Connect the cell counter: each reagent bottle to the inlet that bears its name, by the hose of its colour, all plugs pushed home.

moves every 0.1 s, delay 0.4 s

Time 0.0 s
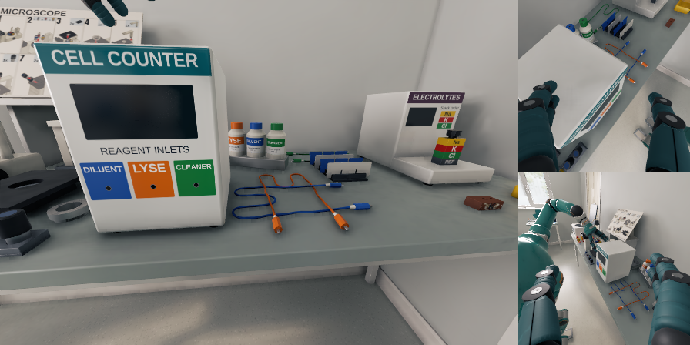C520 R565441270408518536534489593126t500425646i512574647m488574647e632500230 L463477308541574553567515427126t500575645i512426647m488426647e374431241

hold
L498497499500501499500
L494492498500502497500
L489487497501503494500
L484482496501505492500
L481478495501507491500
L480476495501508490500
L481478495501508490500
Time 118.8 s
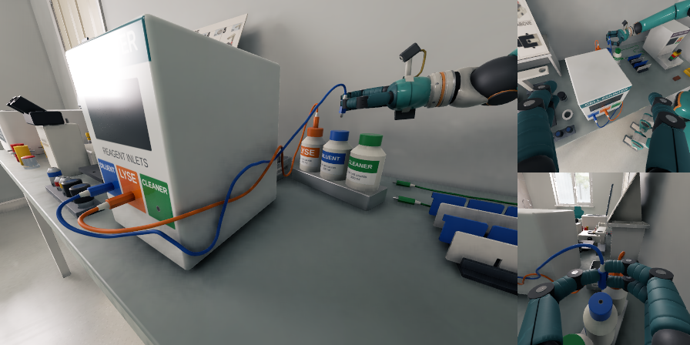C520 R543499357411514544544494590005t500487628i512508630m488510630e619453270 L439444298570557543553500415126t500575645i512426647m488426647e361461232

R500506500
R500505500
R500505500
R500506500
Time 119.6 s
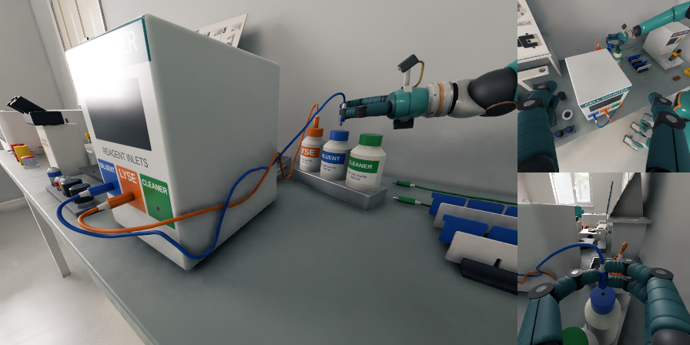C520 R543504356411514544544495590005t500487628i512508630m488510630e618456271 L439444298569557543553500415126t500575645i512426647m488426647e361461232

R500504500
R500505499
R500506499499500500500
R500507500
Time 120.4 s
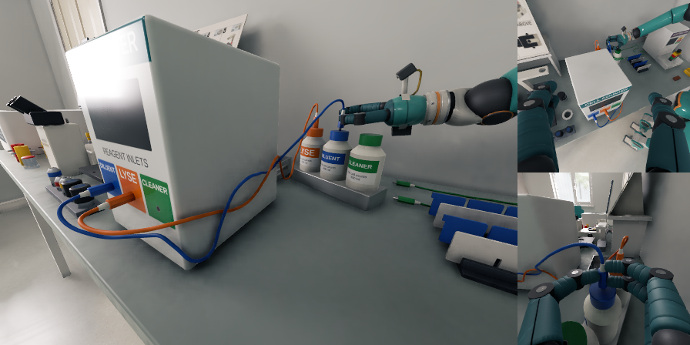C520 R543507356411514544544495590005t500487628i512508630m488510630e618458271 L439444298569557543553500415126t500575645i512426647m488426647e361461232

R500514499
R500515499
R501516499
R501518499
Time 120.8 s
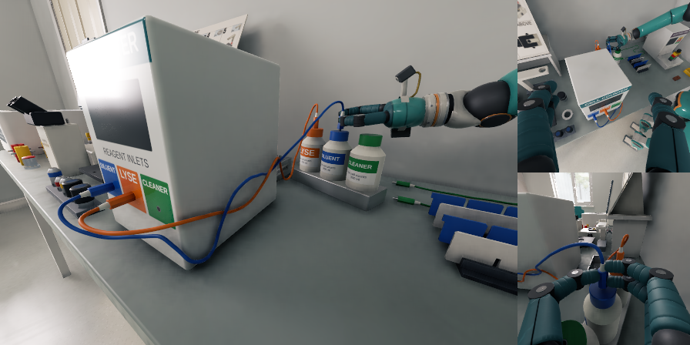C520 R543508356411513544544495590005t500487628i512508630m488510630e618459272 L439444298569557543553500415126t500575645i512426647m488426647e361461232

R500516499
R501518499
R501520499
R501522499
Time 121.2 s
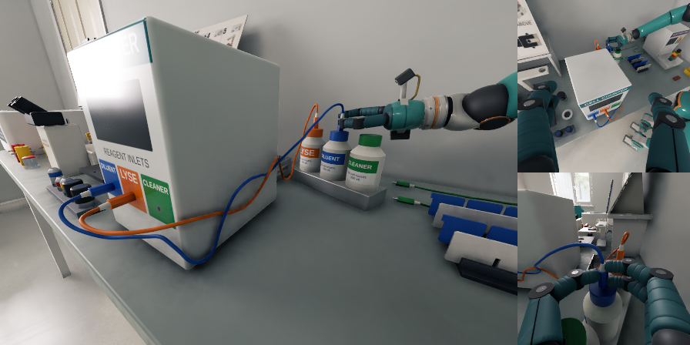C519 R543509356411513544544495590005t500487628i512508630m488510630e618460272 L439445298569557543553500415126t500575645i512426647m488426647e361461232

R501501502500500500500
hold
hold
hold
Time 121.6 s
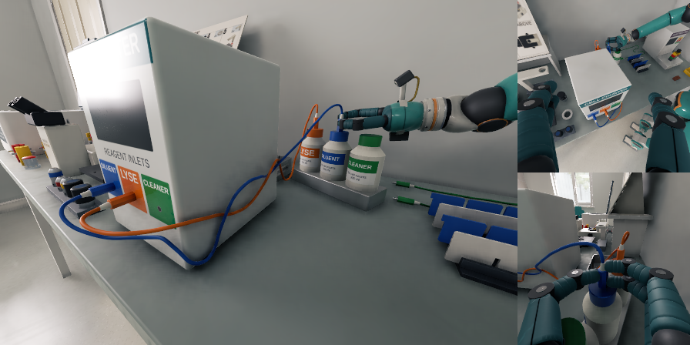C519 R543509357411512544544495590005t500487628i512508631m488510630e618460273 L439444298570557543553500415126t500575645i512426647m488426647e361461232

hold
L500501501
hold
R500501501
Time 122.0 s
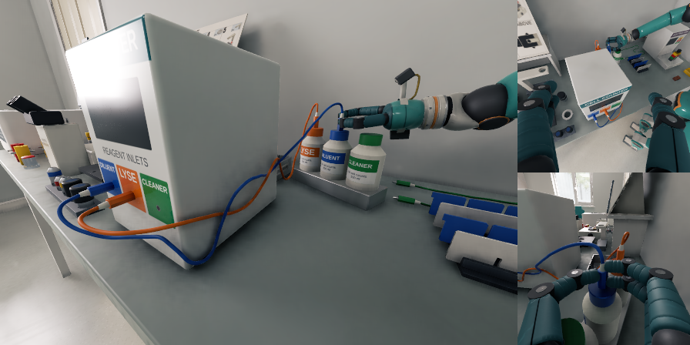C520 R543509356411513544544495590005t500487628i512508631m488509630e618460272 L439444298570557543553500415126t500575645i512426647m488426647e361461232

R500500501
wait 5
R501499501t500522484i500481486m500480487
Rt500512492i500492493m500491494
R502499501t500498500i500507499m500505499
R504498499t500492502i500512500m500511501
R509496497501499499500t500491501i500513500m500511500
R515493493502497497500t500492501i500509501m500509501
R520490489505493494500t500497500i500503500m500503500
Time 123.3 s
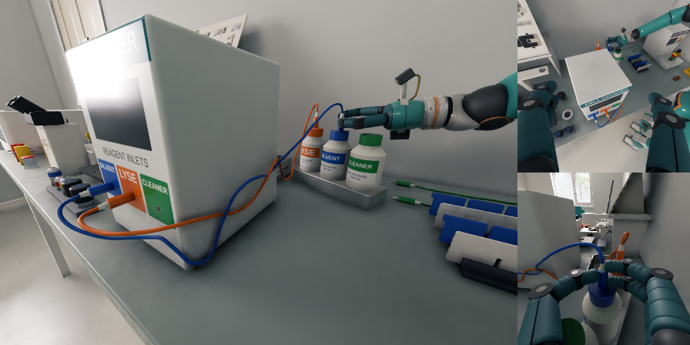C520 R543509356411513544544495590005t500487628i512508631m488509630e618460272 L439444298570557543553500415126t500575645i512426647m488426647e361461232

R523487486508489491500t500498500i500502500m500502500
R522488486511485488500t500494500i500507500m500507500
R520490487513482486500
R516492488514480486500t500495500
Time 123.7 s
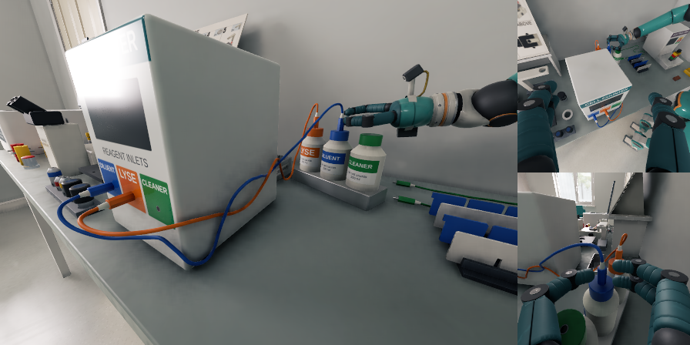C520 R547507355411514543542492590024t500479629i512520631m488520630e620458270 L439444298570557543553500415126t500575645i512426647m488426647e361461232

R514494489514479486500
R512497489515479487500
R511499490515479487500e489495510
R511502490515479487500e488494510
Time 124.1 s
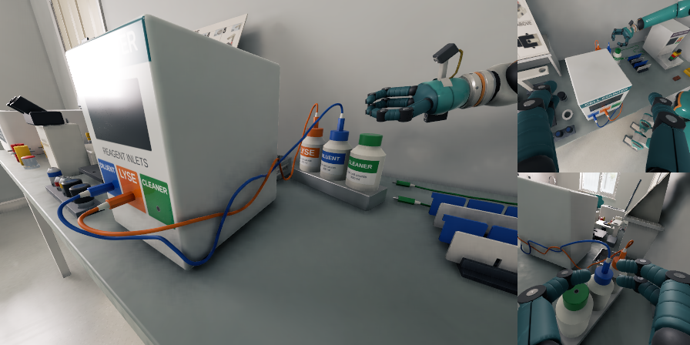C520 R556502349406523526520472594035t500474629i512525631m488525631e620453268 L439444298570557543553500415126t500575645i512426647m488426647e361461232

R511503491515479488500e488495509
R511505491516480489500
R511507491516480489500
R511508491516479488500
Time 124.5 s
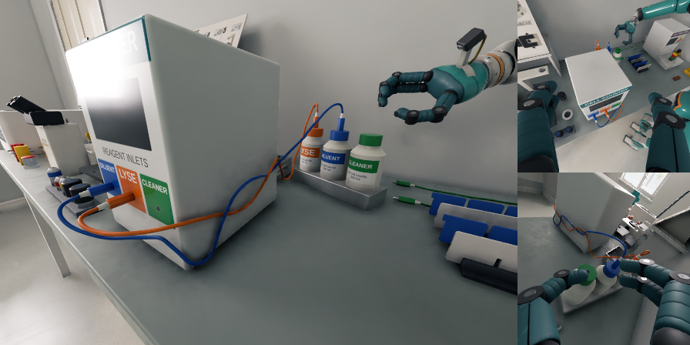C520 R562501343408538504483451586039t500471629i512528631m488528631e617450271 L439444298569557543553500415126t500575645i512426647m488426647e361461232

R510510491516479488500
R510512491516480488500
R511513492517480488500
R511515493517481488500
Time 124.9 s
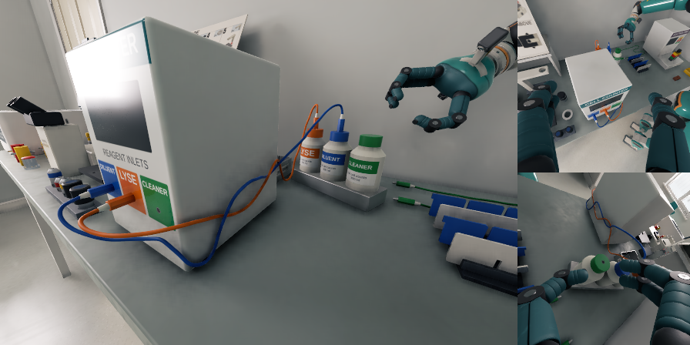C520 R568504338418556486447438558040t500471629i512528631m488528631e612449275 L439445298569557543553500415126t500575645i512426647m488426647e361461232

R509518494517481487500
R508520495516481486500
R507521496516481486500
R506524497516482485500
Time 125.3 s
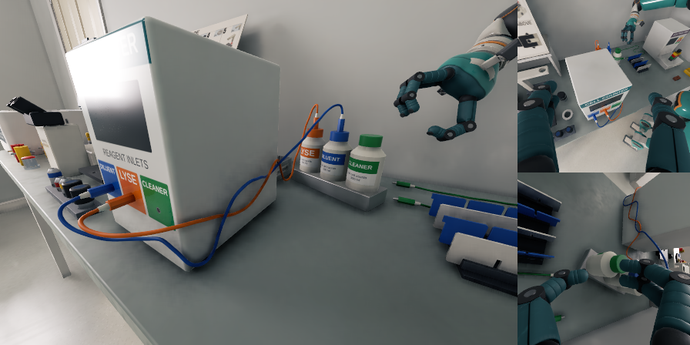C520 R573509335433571480426438527040t500471629i512528631m488528631e612446274 L439445298570557543553500415126t500575645i512426647m488426647e361461232

R505527498516483484500
R502530500515483483500e496490499
R500532502514483483500e495496503
R499531503512484484500e496503505
